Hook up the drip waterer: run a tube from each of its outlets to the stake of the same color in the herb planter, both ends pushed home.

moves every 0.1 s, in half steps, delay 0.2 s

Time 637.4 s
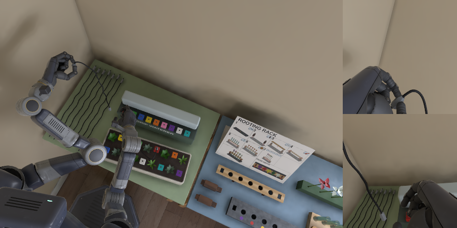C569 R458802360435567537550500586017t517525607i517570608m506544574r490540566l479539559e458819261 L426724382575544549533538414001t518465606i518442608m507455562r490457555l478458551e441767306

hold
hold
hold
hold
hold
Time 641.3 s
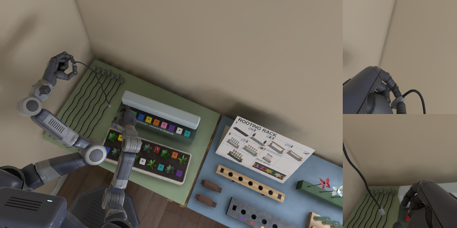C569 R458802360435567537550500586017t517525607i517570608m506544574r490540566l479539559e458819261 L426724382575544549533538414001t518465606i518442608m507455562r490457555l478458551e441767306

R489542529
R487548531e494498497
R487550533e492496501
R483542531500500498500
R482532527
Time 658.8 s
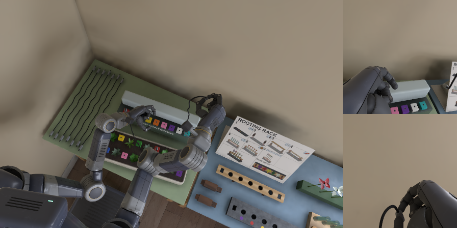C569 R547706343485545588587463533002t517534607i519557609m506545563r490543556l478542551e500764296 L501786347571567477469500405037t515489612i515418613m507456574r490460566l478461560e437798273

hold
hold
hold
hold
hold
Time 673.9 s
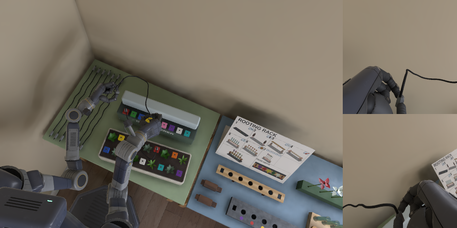C569 R495782352492563578598491517002t518533607i519556609m506545563r490543556l478542551e461818263 L453792386589541521501544410003t518466607i519443609m507455562r490457556l478458551e410819283

R443582509491508507500 L403530490475474508500e487508491
R445582511493506507500 L405532484473476506500e483510488
R451582514493506507500 L410530478474476504500e483510487
R466578521 L418528473476476502500e481510482
R482572527498502502500 L426526472478476502500e483510483
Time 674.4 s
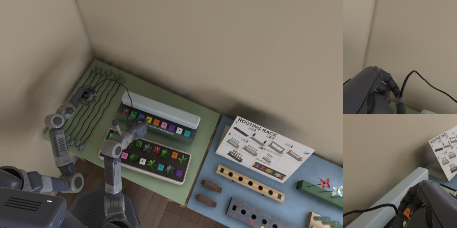C569 R481803355492567574599498512002t518533607i519556609m506545563r490543556l478542551e459822255 L428800385581552529519524405003t518466607i519443609m507455562r490457556l478458551e406822280

R494562528 L436522474480480502500
R498550526 L448518477482484502500
R500540522 L456516480486486503500
R499530516 L465512483490488501500
R499516506 L481506490
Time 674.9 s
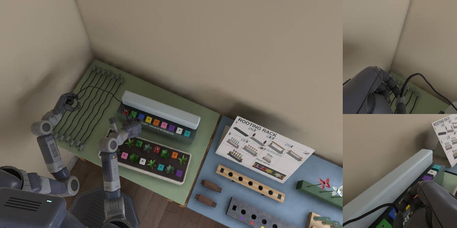C569 R476821362493569572600500510002t518533607i519556609m506545563r490543556l478542551e460823252 L408808378573559534539505408003t518466607i519443609m507455562r490457556l478458551e402824276

R500504500 L494500496498498500500
hold
L502498498
hold
hold
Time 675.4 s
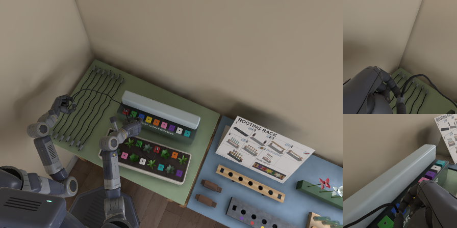C569 R476826364493569572600501510002t518533607i519556609m506545563r490543556l478542551e460823253 L403809377571561535544500410003t518466607i519443609m507455562r490457556l478458551e400825275

R502496496
L502500496
hold
R502500498
hold
hold
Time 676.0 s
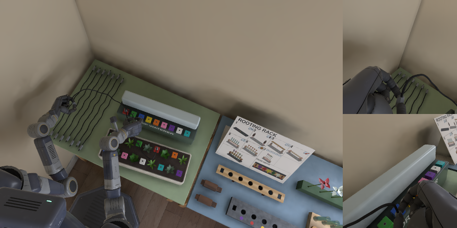C569 R476826364492569572600501510002t518533607i519556609m506545563r490543556l478542551e460823253 L404810377571561535544500410003t518466607i519443609m507455562r490457556l478458551e400825275

R499502510
R498506522502498500500
R497512534504498498500
R497514538t502520488
R497516534
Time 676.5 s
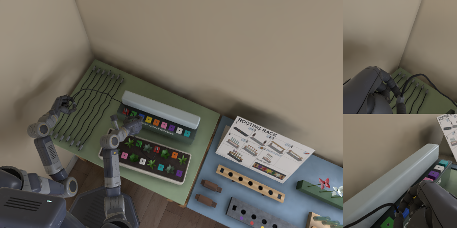C569 R476828369492568573599500511002t518533607i519556609m506545563r490543556l478542551e459822255 L404810377571561535544500410003t518466607i519443609m507455562r490457556l478458551e400825275

R498518528502500500500
R496518520
R497514512
R499512506
R500510500
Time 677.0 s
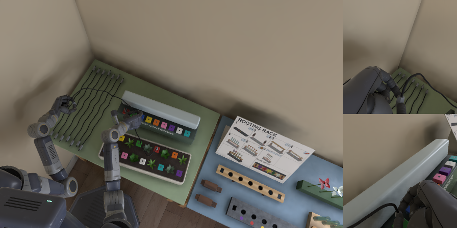C569 R475832376492567574599500511002t518533607i519556609m506545563r490543556l478542551e459820260 L404810377571561535544500410003t518466607i519443609m507455562r490457556l478458551e400825275

R500508498
R500506498
hold
hold
R500506498500500500500t503522485i505478484
R500510498502500498500t503523485 Lt501483490i504519486
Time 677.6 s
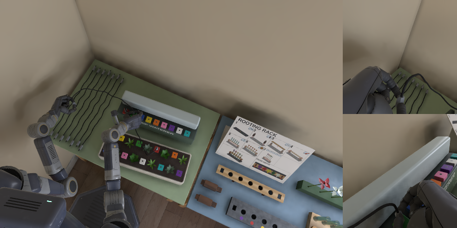C569 R475834377492567574599500511002t518533607i519556609m506545563r490543556l478542551e459820260 L404810376571561535544500410003t518466607i519443609m507455562r490457556l478458551e400825275

R500510496506494497500
R500512496508490495500
R500512498494498496500
R500512500482510500500
R498510500495514508500
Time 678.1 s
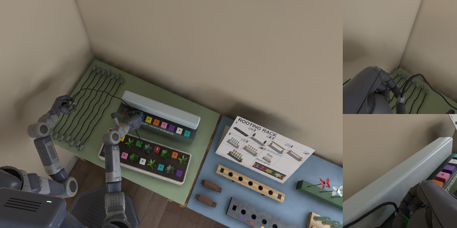C569 R475834377491563577599496515002t519533607i518556609m506545563r490543556l478542551e460821257 L404810376571561535544500410003t517466607i519443609m507455562r490457556l478458551e400825275

R498510498511512509500
R500508498501502508500
R498508500483492507500
R498508500488492499500
R496508498504498494500
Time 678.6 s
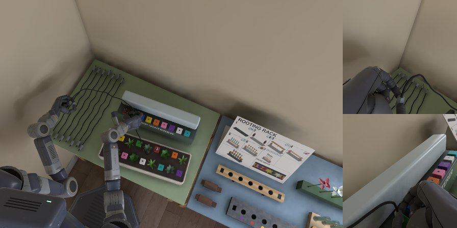C569 R476835377493565575600501508002t520533607i518556609m506545563r490543556l478542551e459820260 L404810376571561535544500410003t517466607i519443609m507455562r490457556l478458551e400825275

hold
R496508498502500498500
hold
hold
R496510498506494497500
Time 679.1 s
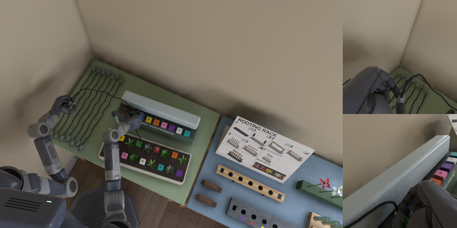C569 R476835377493566574599500510002t520533607i518556609m506545563r490543556l478542551e459820260 L404810376571561535544500410003t517466607i519443609m507455562r490457556l478458551e400825275

R494512497511490493500
R496512498494498496500
R496510500480508502500
R496512500493512507500 L500500500
R498512498513512509500
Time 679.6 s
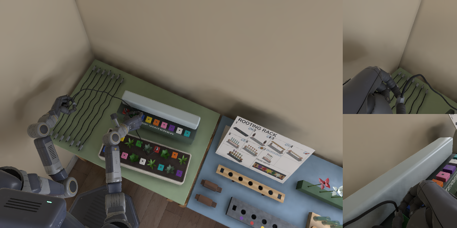C569 R475835377492565576599496514002t520533607i518556609m506545563r490543556l478542551e460821258 L404810376571561535544500410003t517466607i519443609m507455562r490457556l478458551e400825275

R500512496501502508500
R500510498481492506500
R498510500488492499500
R494510497504498494500
R494510496506500495500
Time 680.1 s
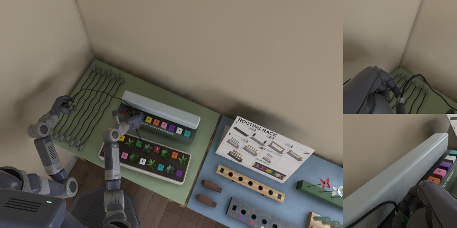C569 R476836377491568572599503510002t520533607i518556609m506545563r490543556l478542551e459819261 L404810376571561535544500410003t517466607i519443609m507455562r490457556l478458551e400825275

R496510498502500498500
hold
hold
R496508498t500521487i505480486m500500501l500500501
R496506498t499513493i503490493m500499505r500498504l501498502
R496504498t498502499i500502498m500499509r500497508l501497507
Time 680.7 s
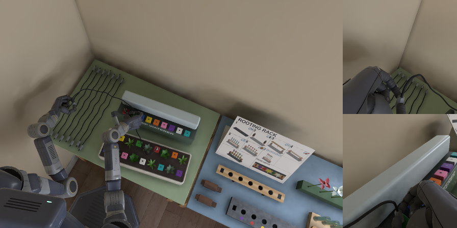C569 R476836377493566574599499511002t520533607i518556609m506545563r490543556l478542551e459820260 L404810376571561535544500410003t517466607i519443609m507455562r490457556l478458551e400825275

R498500500t497497500i499507499m500498508r500498506l501498507
R502490500i496507499m500500506l500499506
R504480498t498496500i497506500m500500504r500500502
R504472498i498502500
R504472500i499500500m500500501r500500502
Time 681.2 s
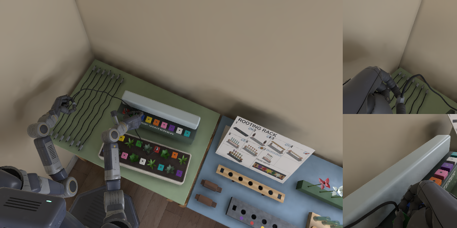C569 R475835377492567574599499511006t517532607i519562608m506543572r490540563l479539558e459820260 L404810377571561535544500410003t517466607i519443609m507455562r490457556l478458551e400825275

R502482500r500500502
Rt501500500i500499500
Ri500499500
Rt502500500
Rt502503500i501496500
Rt501505500i500495500
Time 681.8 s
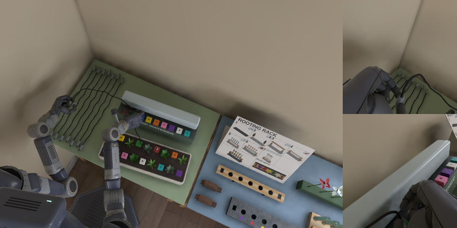C569 R476830377492567574599499511008t516530606i518564608m506543574r490540566l478539559e459819261 L404810377571561535544500410003t517466607i519443609m507455562r490457556l478458551e400825275

R500498498
Ri500495500
Ri501495500
R500498498t501501500i501495500
Rt501502500i501495500
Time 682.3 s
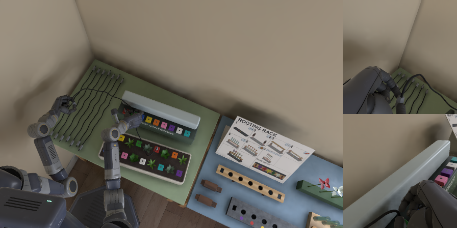C569 R476830377492567574599499511000t517535606i518558608m506543574r490540566l478539559e459819261 L404810377571561535544500410003t517466607i519443609m507455562r490457556l478458551e400825275

Rt500503500i500495499
Rt500503500i500495499
Rt500504500i500495499
Rt501505500
Rt500501499i500498499
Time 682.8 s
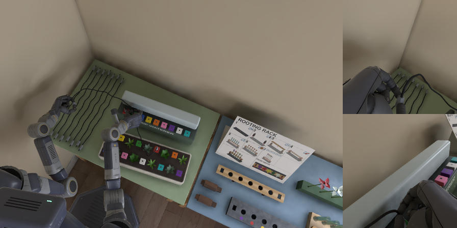C569 R476830377492567574599499511000t517537607i519552609m506543574r490540566l478539559e459819261 L404810377571561535544500410003t517466607i519443609m507455562r490457556l478458551e400825275

Rt502512492i503488491m500500499r500500499l501500499
Rt503522483i505479482m500500497r500500497l501500497
Rt505529477i507474475
Rm500500497r500500497
Rm500500497r500500497l501500497
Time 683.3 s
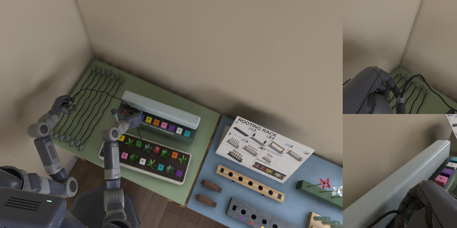C569 R476830377492567574599500511000t517539606i519552608m506543572r490540564l479539558e459819261 L404810377571561535544500410003t517466607i519443609m507455562r490457556l478458551e400825275

Rm500500497
R500500498m500500497r500500497
R500504498m500500497r500500497l500500498
R500508498500498500500m500500497
R500516496500488500500m500500497r499501498l500501498
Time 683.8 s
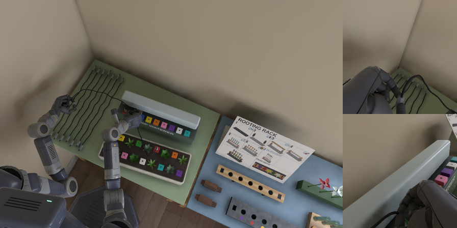C569 R476831377492567574599500511000t517540606i519551608m506543568r491540560l480539554e459819261 L404810377571561535544500410003t517466607i519443609m507455562r490457556l478458551e400825275

R500522496500482500500m500500497r499501498
R503530494498498500500m500501498l500501499 Lt502483491i504519485
R503536494496516500500r500501499l500501499
R502540496496526502500i506475477m500501499
R504542496496524502500m500501499r500501499l500501499
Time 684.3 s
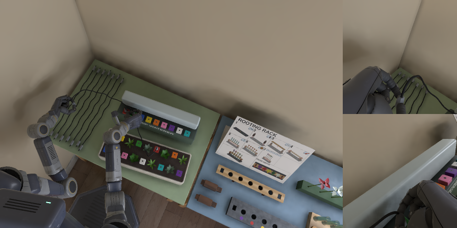C569 R475831377489565575599499515000t517540605i519551607m506544564r490541557l479540552e460820259 L404809376571561535544500410003t517466607i519443609m507455562r490457556l478458551e400825275

R506534497496506500500r500501499
R507532493494486499500
R506530495494476499500t505526480r500502499
R504526494496478500500
R504524494496496500500
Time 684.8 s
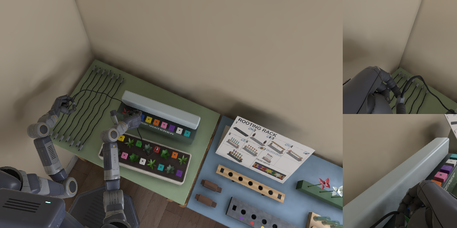C569 R475833377491565575599499512000t518540605i520551607m506545563r490542556l478542551e459819260 L404810376571561535544500410003t517466607i519443609m507455562r490457556l478458551e400825275

R504522494496514500500
R504522494496516500500
hold
R504522496
hold
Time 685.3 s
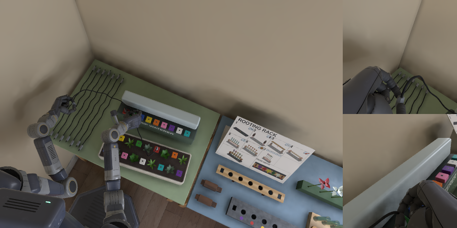C569 R475833377492566575599499511000t517540605i520551607m506545563r490543556l478542551e459820260 L404810376571561535544500410003t517466607i519443609m507455562r490457556l478458551e400825275

R504520496i506475478 Lt503481489i505520483
R504514496t503519487i504482486m500499503r499499502l500499501 Lt503480489i505521482
R504508496t501503497i500499497m500498507r500498506l501498505
R504502496t500490501i498513500m500499507r500499506l501497506 Lt503479488
R505498492t500488503i498515501r500498508l501499507
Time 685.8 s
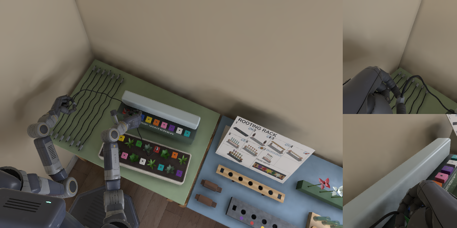C569 R475832377492566575599499511000t517540605i519551607m506544564r490543557l478541551e459819260 L404810376571561535544500410003t518467607i518443608m507455562r490457556l478458551e400825275

R504494482t500487504i498515502m500500502
R502490472t500490501i499506501m500500502
R503482462i500501500m500500504l500500501
R504474454t500499499i500498500 L502498496
R505462446t500503499 L515496493498502502500
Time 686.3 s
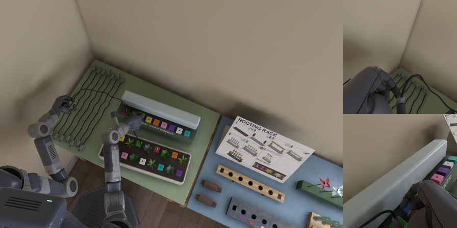C569 R476830372493567574599499511016t517524607i517567608m506543572r490540566l479539559e460821257 L404810376571561535544500410003t518467607i518443608m507455562r490457556l478458551e400825275

R507450438t500504500 L529494486494502501500
R510440431 L546492482490504503500
R514434427500498500500t500502500 L560490477490504503500
R532434434500492500500 L571490470488504505500
R555434443500486500500 L582488461485506507500e539482489
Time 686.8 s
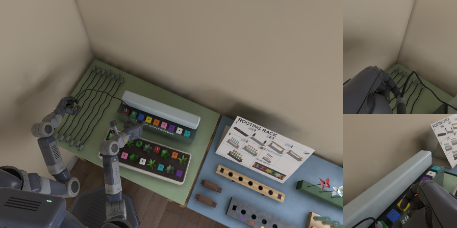C569 R478818357492567574599499511012t517527607i517566608m506544574r490540566l479539559e461824249 L411809374571564530542496409003t518467607i518443608m507455562r490457556l478458551e403824275

R571438450502482502500 L586486453485504509500e540482481
R578444453502480502500 L591488446487502509500e530486473
R582448455502478500500 L588492439491502509500e517496463
R582450455502478500500 L584496433495500508500e502500458
R584456453502478500500 L578500428499498506500e484506452
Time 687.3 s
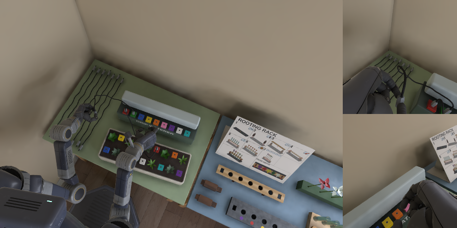C569 R494802343480566573597500526011t517528606i517566608m506544574r490540566l479539559e466826245 L434806362567572520540488409003t518467607i518443608m507455562r490457556l478458551e411820271

R585462451502476500500 L575504424503498506500e470512453
R587470449502476500500e536480553 L569510420510498503500e449518460
R589478449502476500500 L564514415512498499500
R588488451502474500500 L558516413514498495500e422524491
R588496451502474500500 L555520416517498491500e420524519
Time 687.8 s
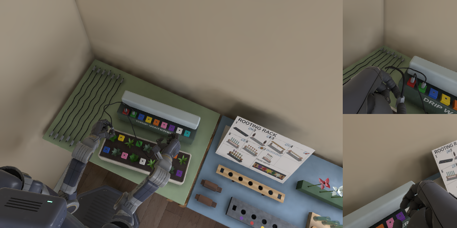C569 R518792330465564568589501546011t517528606i517566608m506544574r490540566l479539559e473823256 L455807341563574524542493410003t518467607i518443608m507455562r490457556l478458551e405822258

R585504451502476500500 L549540446513498491500e437518529
R580510455500478500500 L542558480e462510525
R570512460500480500500 L534560499500500498500e480504518
R559512467502484500500 L525554508
R549510472502488500500 L519544510
